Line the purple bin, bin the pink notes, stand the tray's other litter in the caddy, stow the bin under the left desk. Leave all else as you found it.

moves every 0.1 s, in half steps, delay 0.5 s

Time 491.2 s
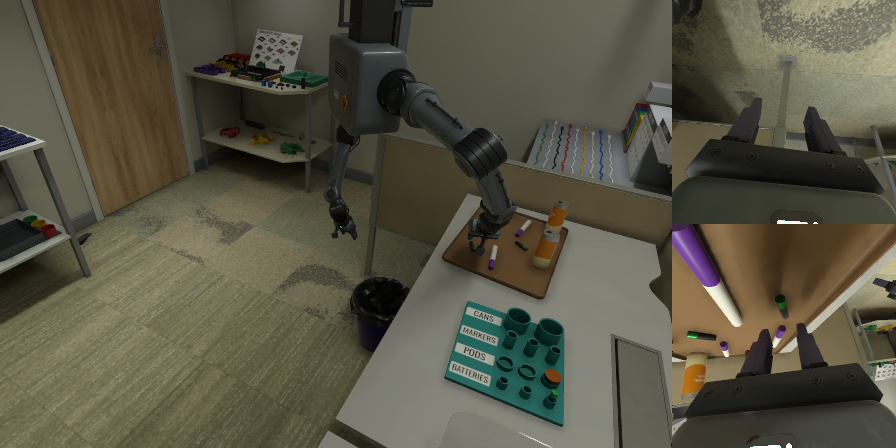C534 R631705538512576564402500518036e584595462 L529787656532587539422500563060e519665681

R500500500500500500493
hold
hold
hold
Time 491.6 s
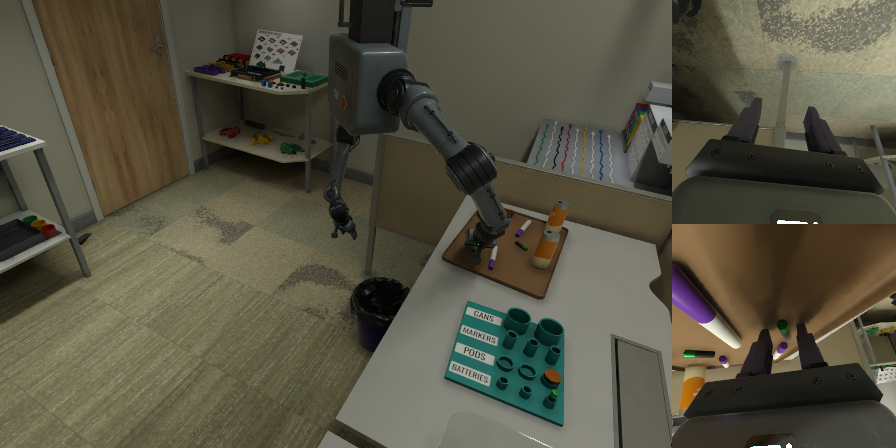C534 R632711538512576563402500519036e583601462 L529787657532587539422500563060e519665681

R500500500500500500493
hold
R500500500500500500493
hold
R500500502500500500494
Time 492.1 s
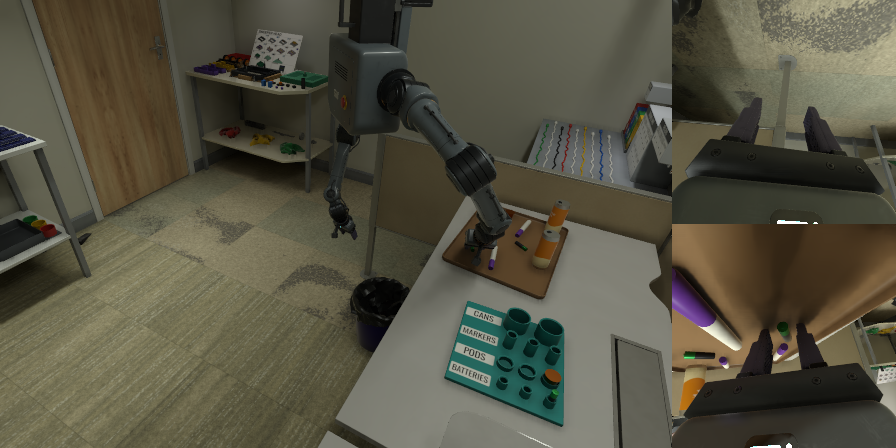C534 R632711538512576563402500519029e583601462 L529787657532587539422500563060e519665681

hold
R500500500
hold
R500500500500500500495
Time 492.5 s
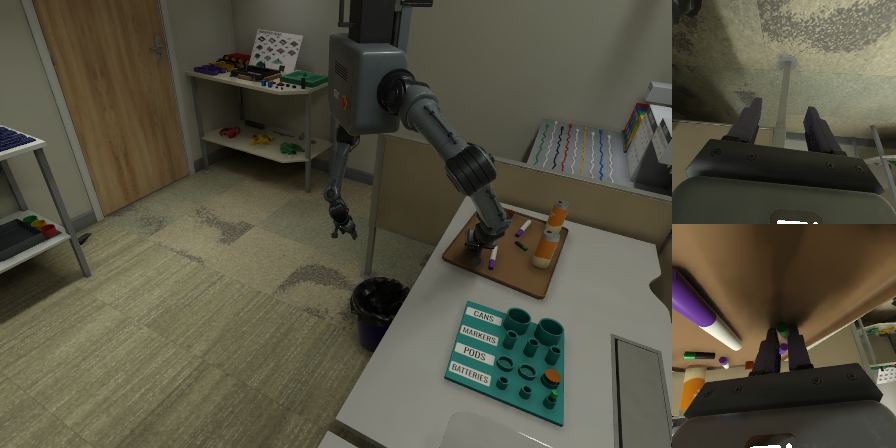C534 R632711538512576563402500519015e583601462 L529787657532587539422500563060e519665681

R500500500500500500504
hold
hold
hold
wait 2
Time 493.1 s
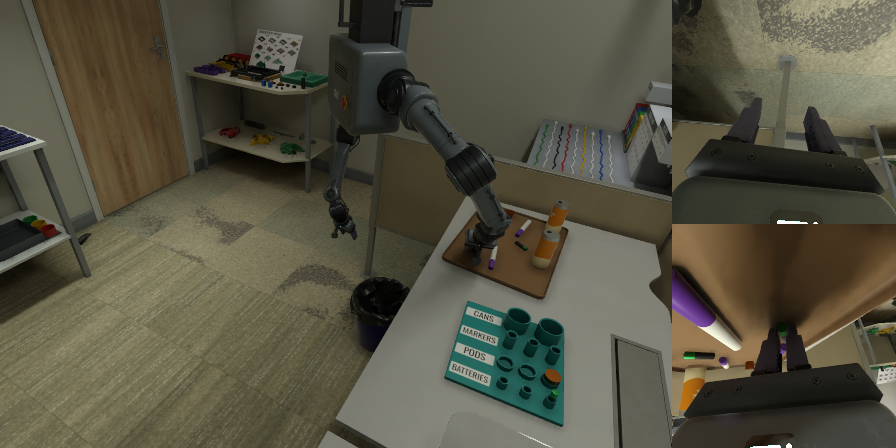C534 R632711538512576563402500519013e583601462 L529787657532587539422500563060e519665681

hold
R500458488494500500500
R497416476486498500500
R499406456476496501500
R497420438470494501500
R492442420468492501500
R490462406466492501500
R491476394466494499500
R493486388466494499500
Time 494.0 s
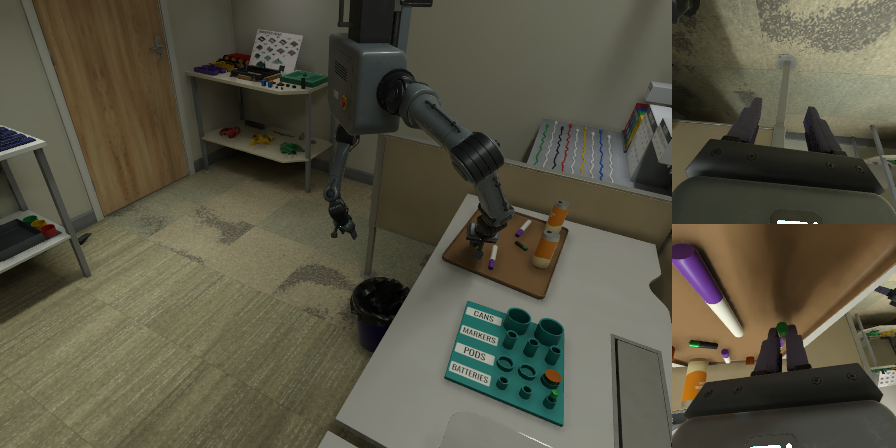C534 R631702535512580559402501518013e586589462 L528787657532587539422500563060e519665681

R491494386466494501500e509450524
R491498386466494501500e511462524
R491500386468494501500e508472518
R491500386468494501500e508482514
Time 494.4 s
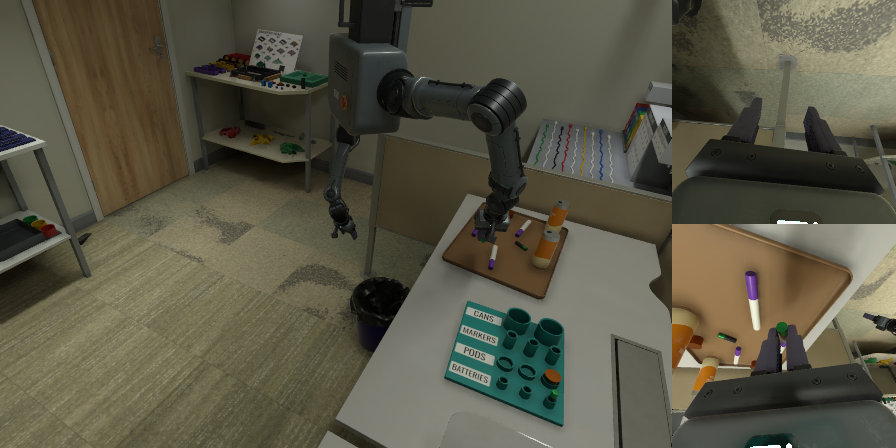C534 R630688516509593536401505512013e589557467 L528787657532587539422500563060e519665681

R493500386466494499500e510488512
R493500388468494499500
R491498388468494501500
R491498386468494501500
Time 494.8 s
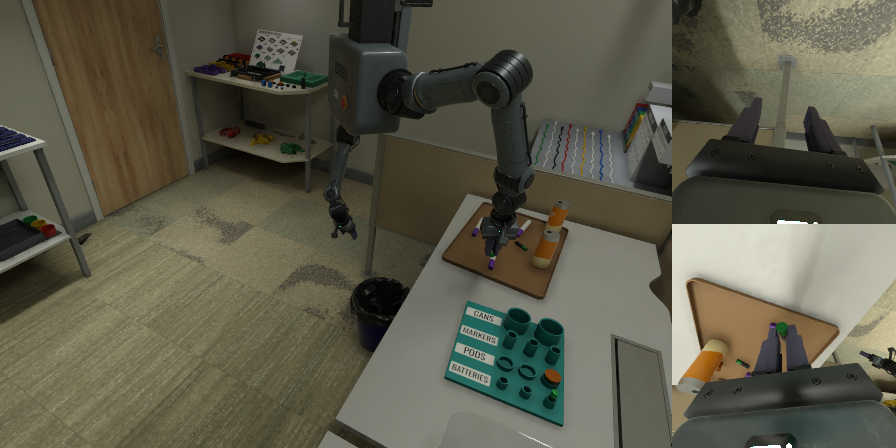C534 R628687490508599512400507506013e591549472 L529788657532587539422500563060e519665682

R491500386468494499500
R493498388468494499500e514514500
R493498388466494501500e516518500
R493498388466494501500e512528494
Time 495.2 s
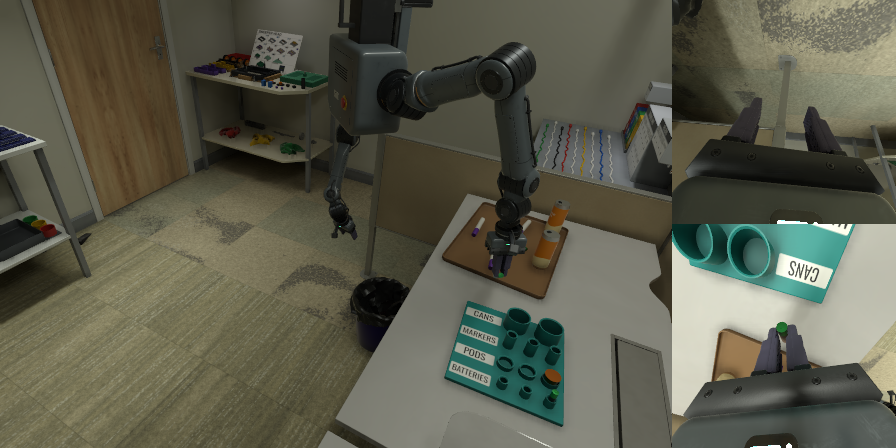C534 R626686465508599488400508499013e593547474 L529787657532587539422500563060e519665682

R491500388468494499500e506532490
R491500388468494499500e504536486
R491504388466494499500e502548482
R493508390466494499500
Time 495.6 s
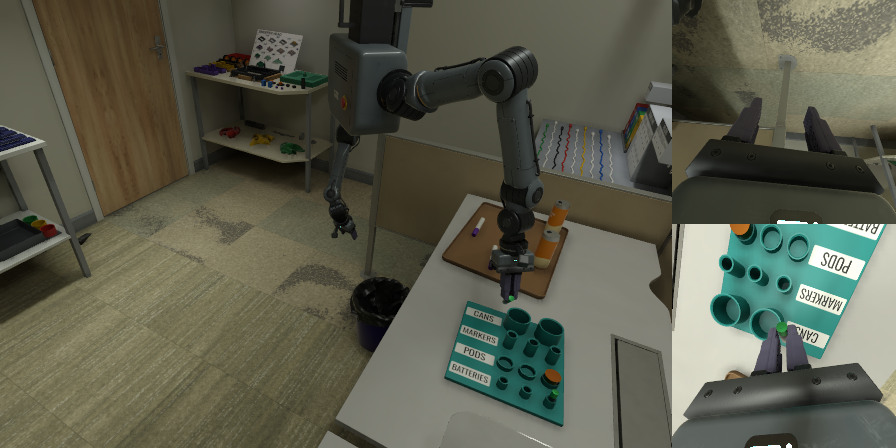C534 R624686441509593465401507493013e595550474 L528787657532587539422500563060e519665681

R494524398468494499500
R496536408468494499500
R495542440478496501500
R497538472490498500500
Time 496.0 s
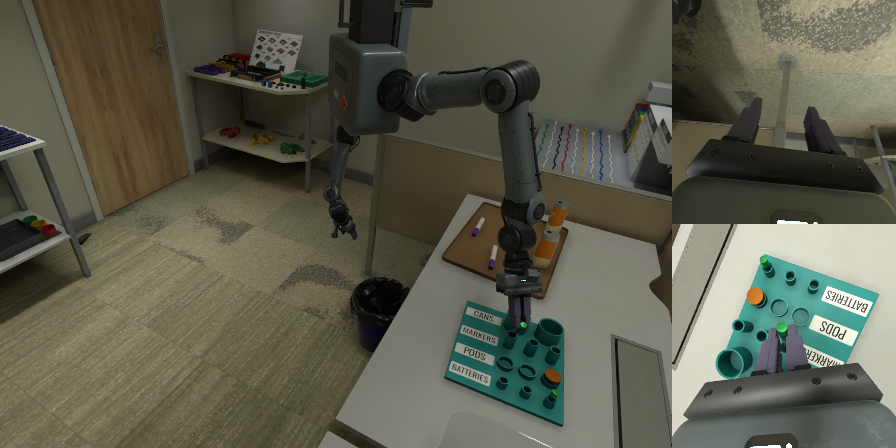C534 R622686416511582444401504486013e596558471 L528787657532587539422500563060e519665682

R500526492496500498500
R500512500
R502504502
hold
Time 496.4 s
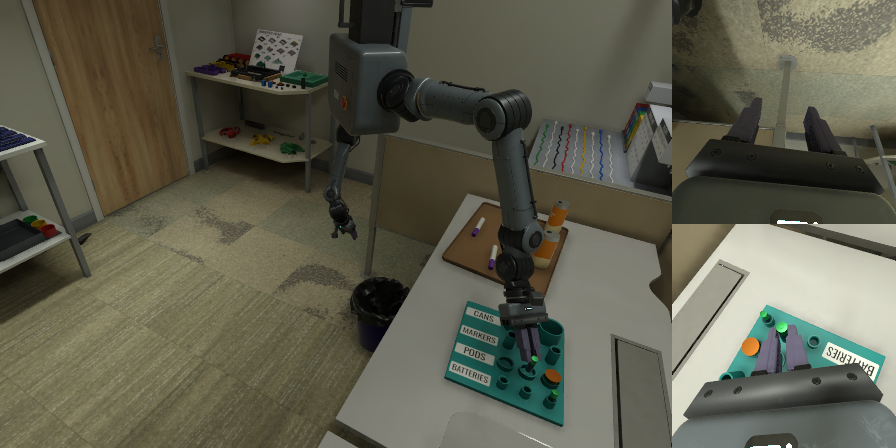C534 R621692394514567427402500482013e592575464 L529787656532587539422500563060e519665682

hold
hold
hold
hold
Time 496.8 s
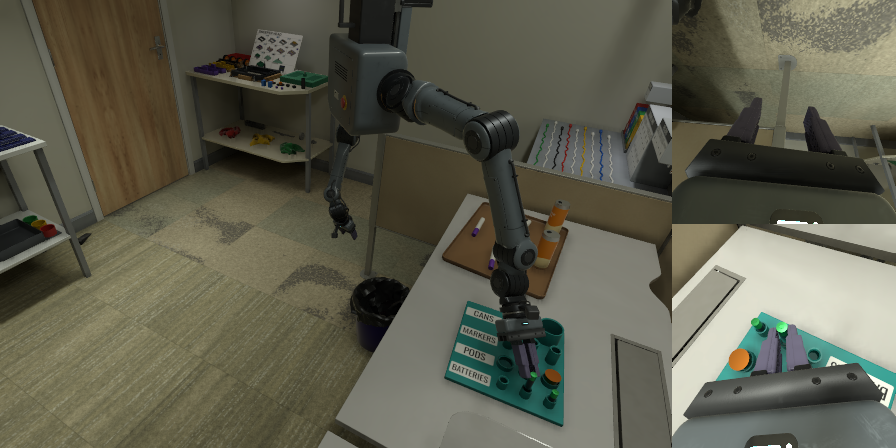C534 R621696392514564425402500481013e589579463 L529787657532587539422500563060e519665682

R498502500
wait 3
R502502502500498500500
R502504502
R502512502
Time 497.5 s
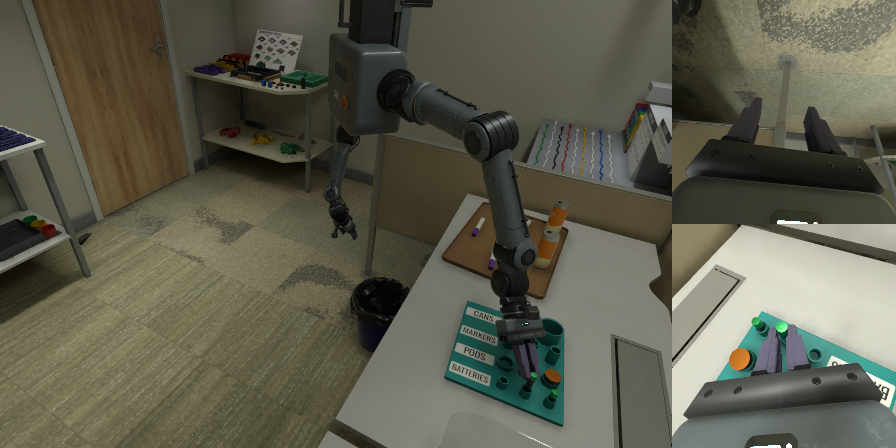C534 R621697392514565425402500481013e589580463 L529787657532587539422500563060e519665682

R500518500
R500524500
R500526502
R500520500
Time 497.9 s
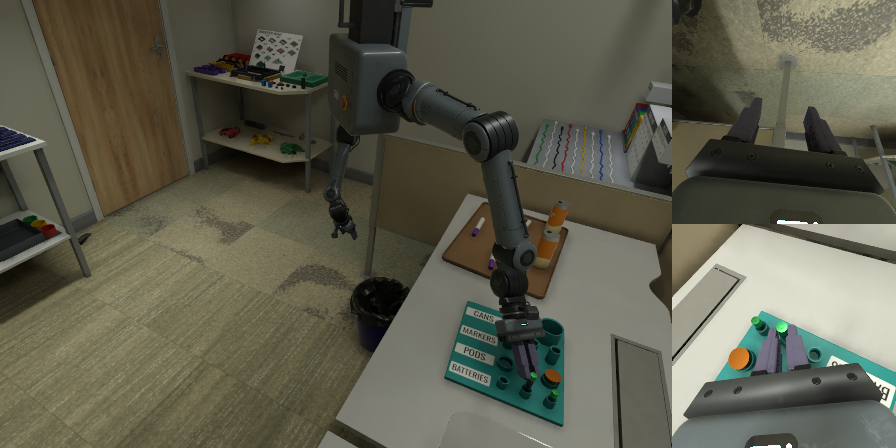C534 R621697393515565425402500480013e589580463 L529787657532587539422500563060e519665682

R500514500
hold
hold
hold
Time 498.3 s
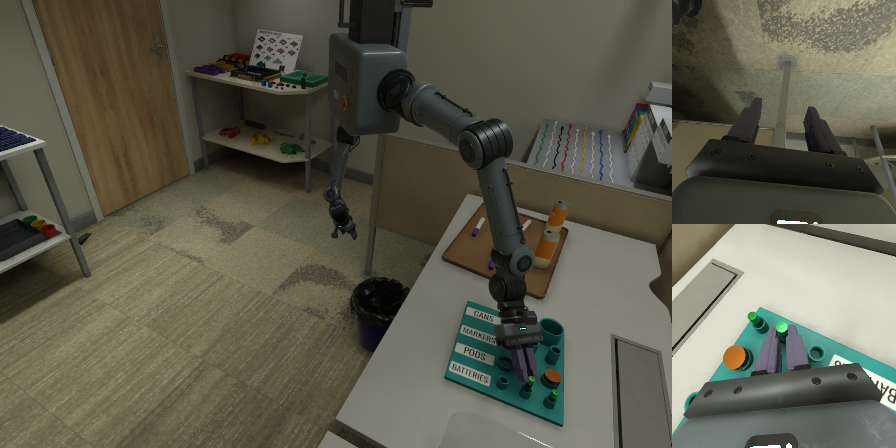C534 R621702393515564425402500481013e586585462 L529787656532587539422500563060e519665682

R500500500500500502511
hold
hold
hold
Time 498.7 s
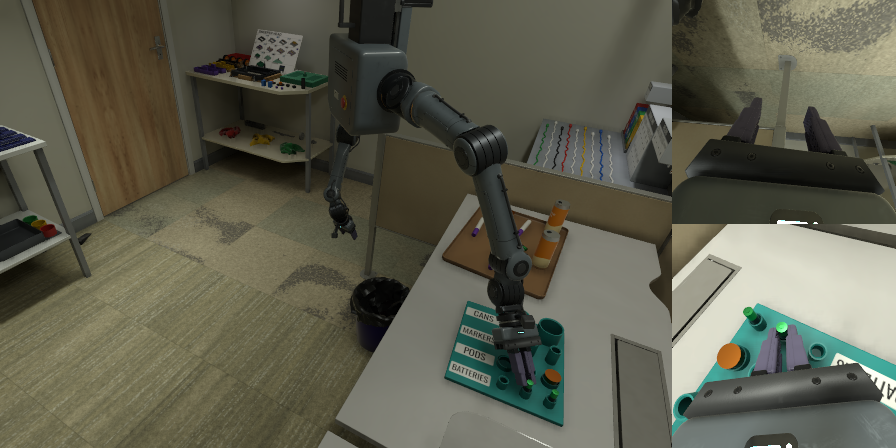C534 R621704393515565425402500480013e585587461 L529787657532587539422500563060e519665682

hold
hold
R502478508502500498505
R505440522506502498500
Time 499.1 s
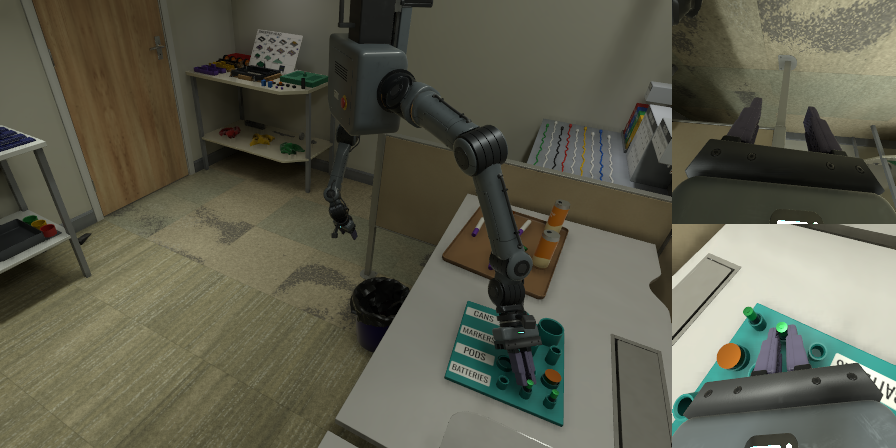C534 R621704393515565425402499480018e585588461 L529787657532587539422500563060e519665682

R509428548512506498500
R512450580522508497500
R512478604528510497500
R513494614530512495500e514448520
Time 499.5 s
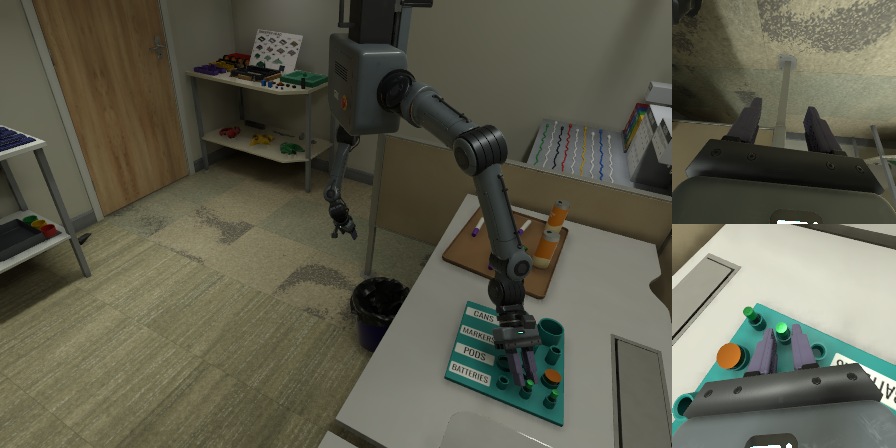C534 R621703393515565425402500481029e585588461 L528788657532587539422500563060e519665682

R513500616530512495500e508458516
R517500616530512495500e502466512
R519502614530512495500
R517504616530510495500
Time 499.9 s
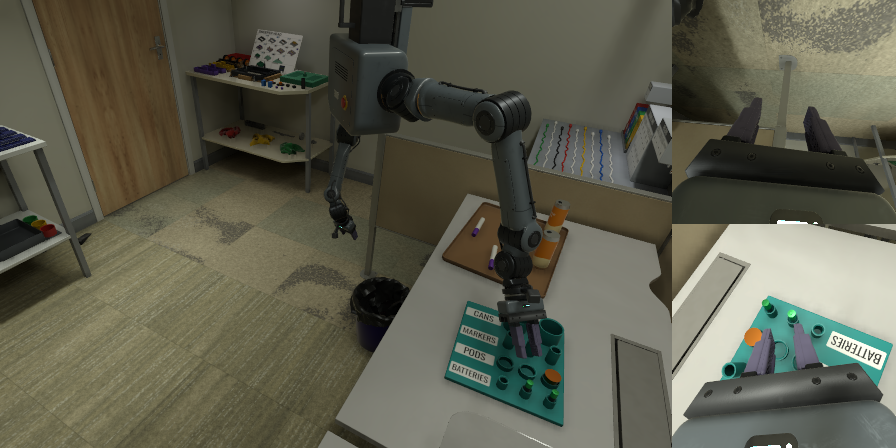C534 R624691409513575435401505486029e594566467 L529788656532587539422500563060e519665682

R515504616528510495500
R517504616528510495500
R517504614530510495500e494496498
R517502614530512495500e496500498
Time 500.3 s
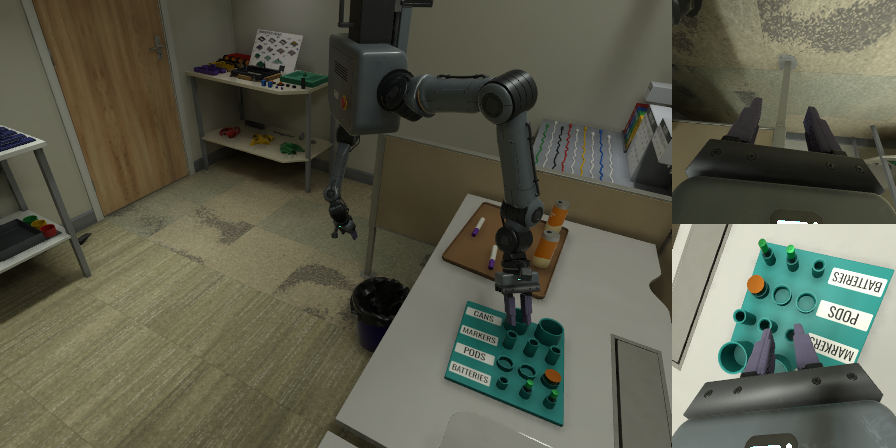C534 R627691434511587451401511497029e595558470 L529788656532587539422500563060e519665682

R517502614528512495500e494506494
R517502614528510495500e492514490
R517502614530510495500e492520488
R517500614530510495500e494526488
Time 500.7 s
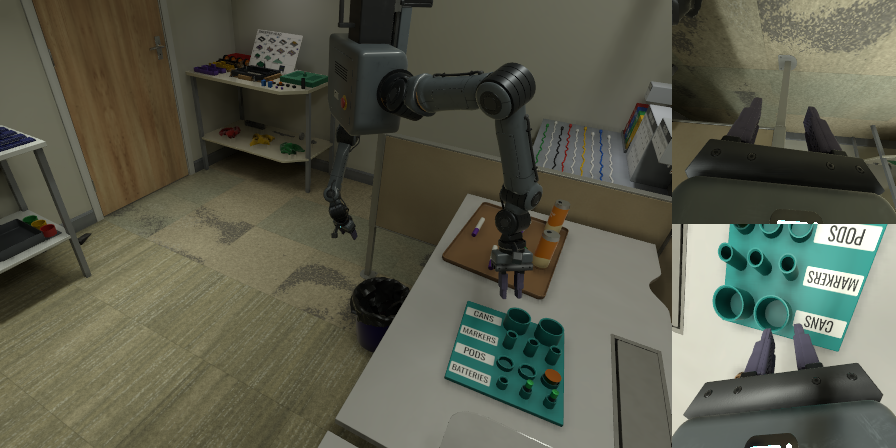C534 R630691459512595470401515507029e593556470 L529787657532587539422500563060e519665682

R517500614528510495500e494534486
R519500614528510495500e492544484
R519500616530510495500e492552484
R517498614530510495500
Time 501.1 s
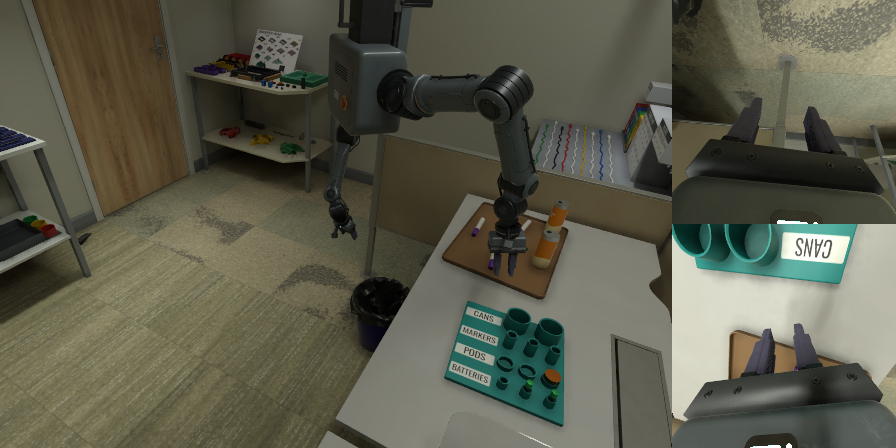C534 R634692484514599490403516519029e592559468 L529787657532587539422500563060e519665682

R517498614528512495500
R517500614528512495500
R517500614528510493500
R519498614528510493500
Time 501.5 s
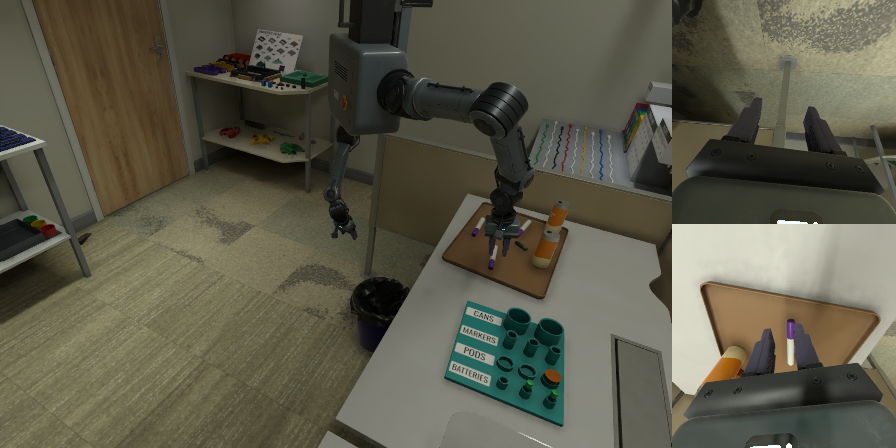C534 R638692509517598510405514530029e590569465 L529788657532587539422500563060e519665682

R519498614528510495500
R519498614530510495500
R519502612530510495500
R519506612528512493500
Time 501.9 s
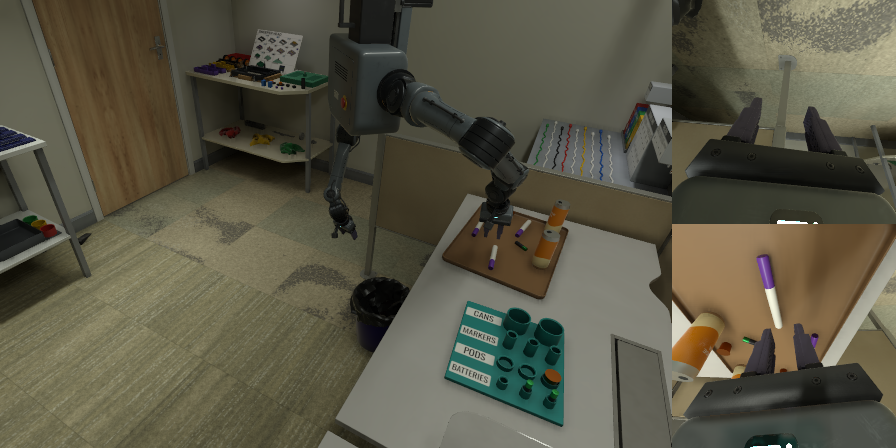C534 R642692534523593529409510540029e586590462 L529787657532587539422500563060e519665682

R514514590522510495500
R507522554514506498500
R505524522508502498500
R500516504
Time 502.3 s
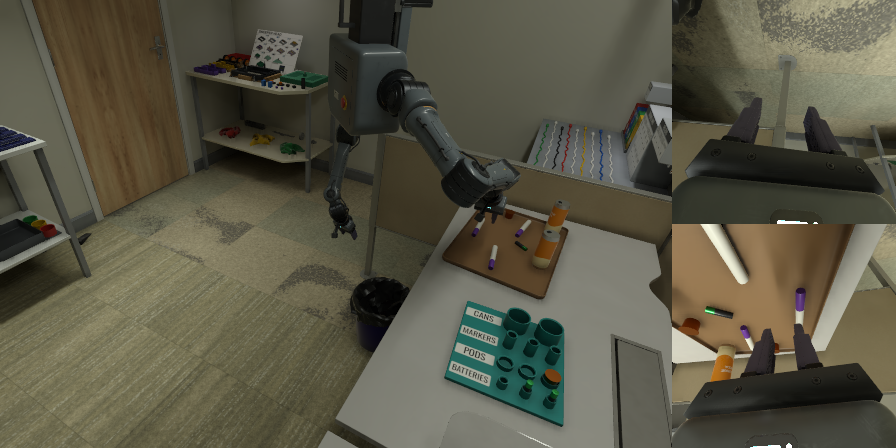C534 R646691559529584546413504549029e583616468 L529787657532587539422500563060e519665682

R500508500
hold
R500500500
hold
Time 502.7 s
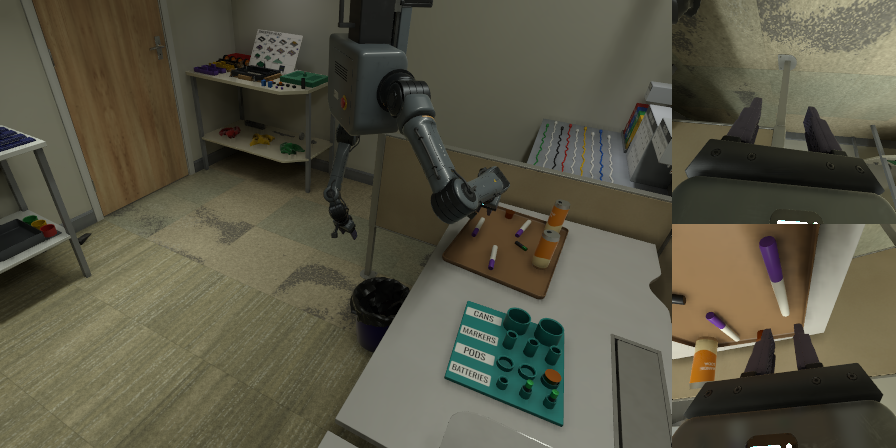C534 R648696573534577554415500553029e581630475 L528787657532587539422500563060e519665682

hold
hold
hold
R494532494
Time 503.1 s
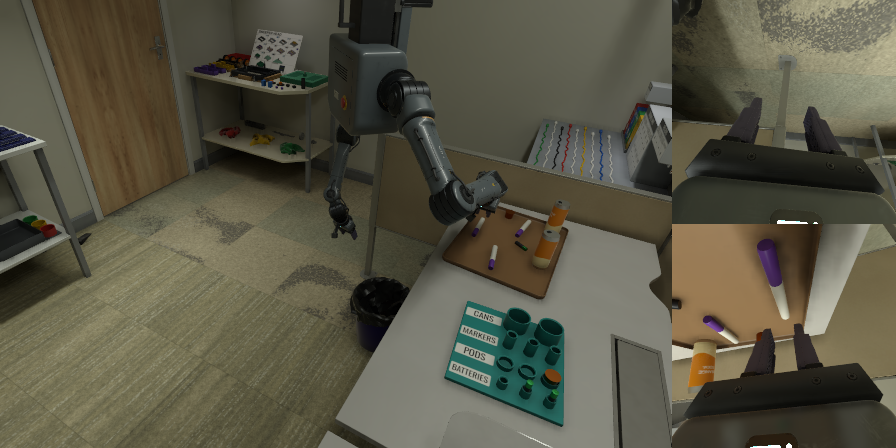C534 R648697573534577555415500553029e581630475 L529787657532587539422500563060e519665682

R490560490
R490562492500498500500
R498548498
R502534500
R502518500
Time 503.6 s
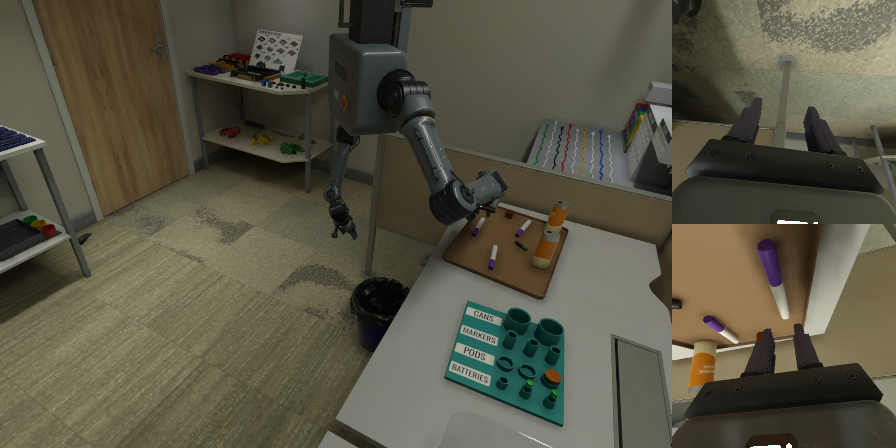C534 R648697573534577555415500553029e580631475 L529787657532587539422500563060e519665682

R498508500
R498504500
hold
R502500500500500500493
